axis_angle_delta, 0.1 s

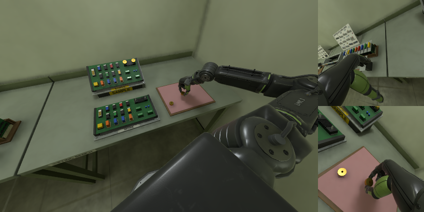R 385 -458 59, -1 0 -100, 100 -7 -1, 10, tips 15 28 124, 16 64 125, 7 43 71, -10 40 63, -21 39 57. L 436 378 264, 0 0 -100, -98 -20 1, 96, tips 15 12 123, 21 -106 124, 4 -106 125, -13 -107 122, -28 -104 102. Base. Head -36 51. Camera 81 -46 521, 51 -38 -77, -59 -80 0

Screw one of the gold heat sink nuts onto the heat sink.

right position: 2.5 4.4 1.9; rotation: -0.02 0.98 0.19 0.2; gripper: 0.0; thumb: 0.1 1.0 -0.3; index: 0.1 -1.0 -0.3; middle: 0.0 0.0 -0.2; ring: 0.0 0.0 -0.2; little: 0.0 0.0 -0.2
left position: 0.0 0.0 0.0
base: 0.0 0.0 0.0
